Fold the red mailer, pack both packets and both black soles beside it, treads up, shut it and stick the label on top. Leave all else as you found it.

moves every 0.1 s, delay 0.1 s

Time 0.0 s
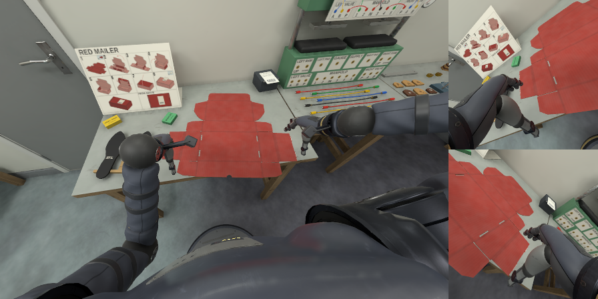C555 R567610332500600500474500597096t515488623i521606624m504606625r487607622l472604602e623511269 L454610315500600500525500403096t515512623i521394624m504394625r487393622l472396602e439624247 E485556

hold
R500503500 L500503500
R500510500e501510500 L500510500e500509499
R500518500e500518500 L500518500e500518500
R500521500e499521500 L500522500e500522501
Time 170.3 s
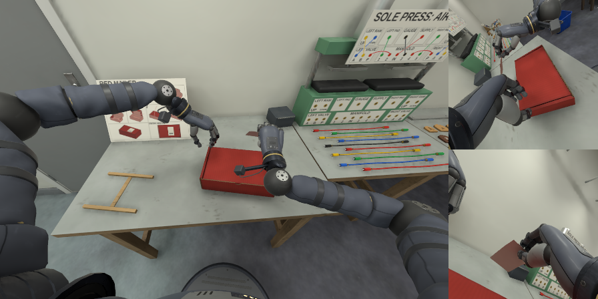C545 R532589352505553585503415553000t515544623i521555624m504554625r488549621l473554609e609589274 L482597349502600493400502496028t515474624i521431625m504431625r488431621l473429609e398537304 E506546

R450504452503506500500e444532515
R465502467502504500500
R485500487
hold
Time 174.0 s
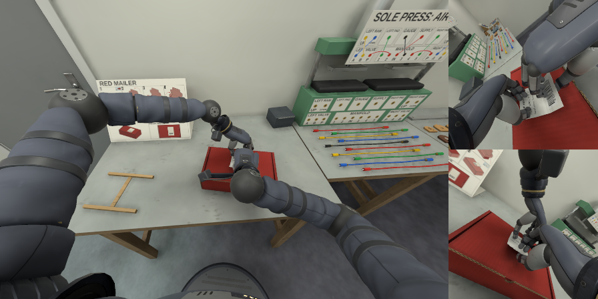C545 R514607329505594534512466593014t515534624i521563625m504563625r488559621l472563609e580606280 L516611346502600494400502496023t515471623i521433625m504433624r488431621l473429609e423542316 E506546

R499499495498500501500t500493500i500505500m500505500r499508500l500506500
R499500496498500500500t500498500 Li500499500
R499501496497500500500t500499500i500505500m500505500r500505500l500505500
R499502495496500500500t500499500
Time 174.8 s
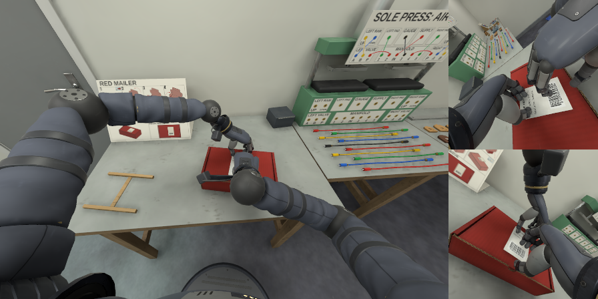C545 R513608323503597526513474596038t515520624i521573625m504573626r487573621l472576609e578608280 L516611346502600494400502496023t515471624i521432625m504433624r488431621l473429609e423542316 E506546

R501511495491501501500m500503500l500503500e512480513
R500512498491500501500
R500506501493500501500t500504500i500499500m500498500r500498500l500498500 L493497500
R500495503494500501500t501509499i500496500m501497500l500498500e501491507 L484485501e487490495
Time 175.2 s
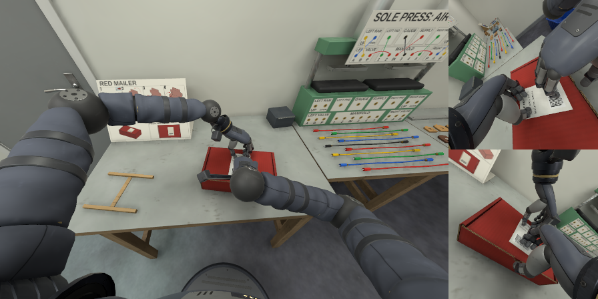C545 R512612321502599513513487598044t515517624i521576625m504577625r487577621l472579609e581601284 L516611346502600494400502496023t515471624i521432625m504433624r488431621l473429609e423542316 E506546

R501490506495500500500t501516497i500492499m500495499r500496500l500496500e503482513 L473476502t500502500e477486491
R501487509496500500500t502525493i500487498m500492498e503481513 L462475500e467488486
R501490511496500501500t501519495i500489498m500493499r500497500l500496500e504482511 L453479497e460493482
R501495514496500501500t499492503i500502501m500501501e507481509 L448483496t500501500e458496479
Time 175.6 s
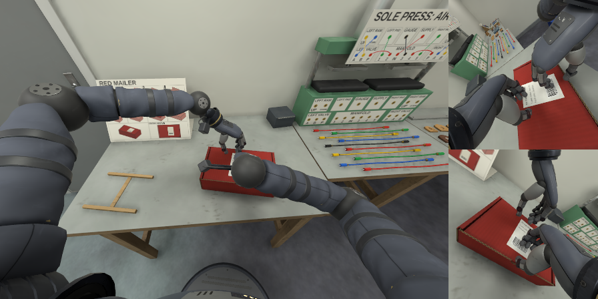C545 R513609322501600506513494599020t516534621i521568624m504571624r487573621l472575609e582595288 L505603347502600493400502496027t515474624i521432625m504432625r488431621l473429609e414537312 E506546

R502499516497500500500t498483506i500505502m500501502r500497500l500497500e508480508 L446486495e458498476
R502500516497500500500m500501501r500498500e508480507 L445487495e461499473
R502502515497500501500t500494501m500498500r500498500e507485505 L445487495e463501472
R502505514m500499500 L445486495e467501472
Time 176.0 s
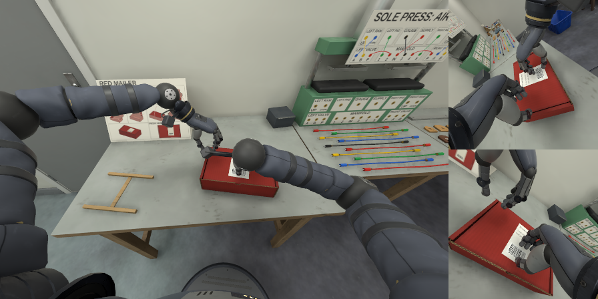C545 R513608329501600500513500599028t515527624i521569625m504570626r487570621l472572609e585587292 L482597345502600493400502496028t515475624i521432625m504432625r488431621l473429609e396536302 E506546

R502508511499500500500 L445486495e469503471
R501511506 L445487496e472504471
R500510502 L457490497e481502478
L479495498
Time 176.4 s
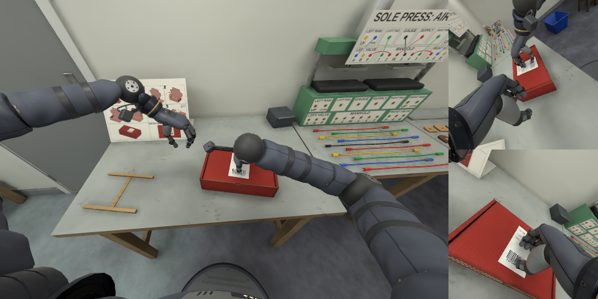C545 R514611333500600498514502599029t515525624i521569625m504569625r487569621l472572609e586586292 L459591343502600493400502496028t515475624i521432625m504432625r488431621l473429609e382537289 E506546

hold
hold
hold
hold
